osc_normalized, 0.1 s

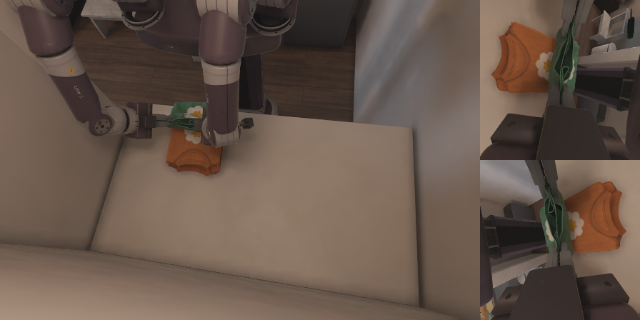R 345 -97 157, -44 43 -79, 87 0 -49, 7. L 344 23 156, -44 -42 -79, -88 0 48, 7. Base. Camera 706 249 916, -32 -14 -94, -14 99 -9

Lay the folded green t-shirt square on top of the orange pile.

[0.009, 0.001, -0.010, 0.001, 0.011, -0.001, 0.89, 0.011, 0.001, -0.008, 0.001, 0.008, -0.001, 0.86, 0.000, 0.000, 0.000]
